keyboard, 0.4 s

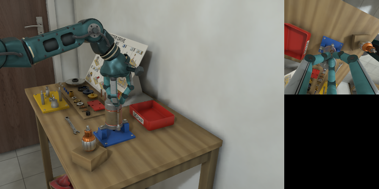R -72 341 751, 4 100 2, -92 4 -40, 6, tips 0 -12 152, 10 6 152, -9 5 151. Base. Camera 494, 1 39 92, 100 -2 0

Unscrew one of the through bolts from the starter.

> r5 i2 e34 j1 z5 thumb 0 -5 1 index 5 3 1 middle -5 3 0
